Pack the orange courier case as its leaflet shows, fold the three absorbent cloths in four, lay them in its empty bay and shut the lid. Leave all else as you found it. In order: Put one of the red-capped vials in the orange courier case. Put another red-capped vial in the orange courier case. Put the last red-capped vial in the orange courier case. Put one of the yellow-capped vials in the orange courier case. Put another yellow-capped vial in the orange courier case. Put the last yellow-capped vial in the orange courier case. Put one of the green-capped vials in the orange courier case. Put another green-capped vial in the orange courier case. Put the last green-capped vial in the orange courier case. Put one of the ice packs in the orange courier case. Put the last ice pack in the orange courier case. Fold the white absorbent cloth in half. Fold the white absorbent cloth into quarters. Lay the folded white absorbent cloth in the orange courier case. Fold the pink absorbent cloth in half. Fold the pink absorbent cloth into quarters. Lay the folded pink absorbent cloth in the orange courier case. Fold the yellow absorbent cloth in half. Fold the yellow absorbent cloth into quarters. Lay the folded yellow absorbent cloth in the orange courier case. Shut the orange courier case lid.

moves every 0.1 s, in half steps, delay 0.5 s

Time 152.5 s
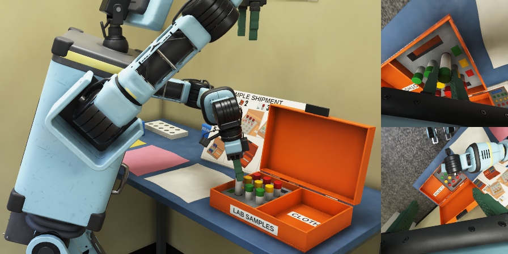C516 R536526560500600499485501599110e508507498 L538633568524597497507501600023e507584645

hold
L500508500
L500516500
L500520500
L500518500
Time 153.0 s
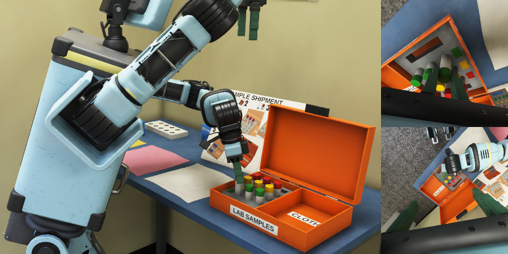C516 R536526560500600499485501599110e508507498 L538635568524597497507501600023e506585645

L500516500
L500514500
L500508500
hold
L500502500
hold
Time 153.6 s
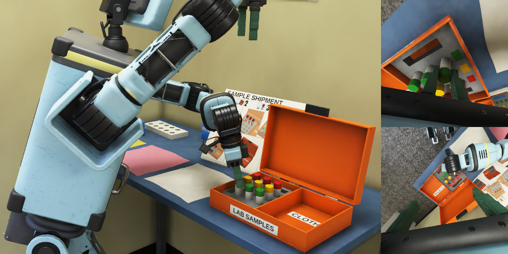C516 R536526560500600499485501599110e508507498 L538640568524597497507501600023e506588645

L500502500502500500510
L500502500502500500508
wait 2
L500498500
L500486500
L500474500
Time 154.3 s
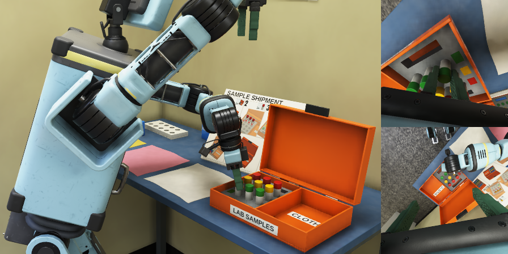C516 R536526560500600499485501599110e509507498 L538641568524597498507500600033e506588644

L500464500e506476502
L500458500e508472500
L500462500
L500474500
L500486500
hold
